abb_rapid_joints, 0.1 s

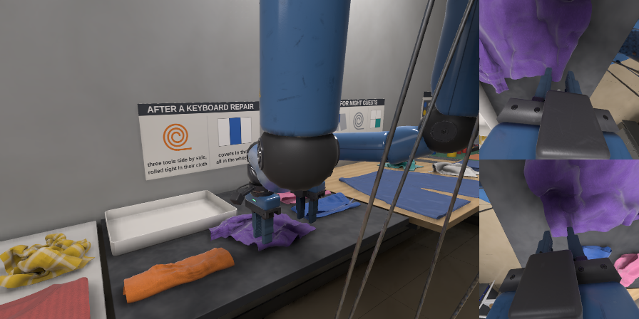R joints -15 -2 88 -1 -85 -85, 409 -132 48, 1 -1 -100, 98 17 1, 32. L joints -28 -1 87 0 -85 -62, 390 52 48, 2 -1 -100, -100 1 -2, 30. Torso joints 831. Base. Camera -125 424 388, 84 -50 -20, -52 -85 -4
T_ROB_R: MoveAbsJ [-14.6,-2.4,88.3,-0.5,-85.3,-85.3], vmax, fine, tool0;
T_ROB_R: g_MoveTo 31.9;
T_ROB_L: MoveAbsJ [-28.0,-0.8,86.6,-0.2,-84.8,-62.4], vmax, fine, tool0;
T_ROB_L: g_MoveTo 29.6;
Set_torso [830.8];
Set_base [0.0,0.0,0.0];

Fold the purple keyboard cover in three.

T_ROB_R: MoveAbsJ [-14.4,-2.2,87.0,-0.5,-84.1,-85.5], vmax, fine, tool0;
T_ROB_L: MoveAbsJ [-28.0,-0.3,85.0,-0.2,-83.6,-62.3], vmax, fine, tool0;
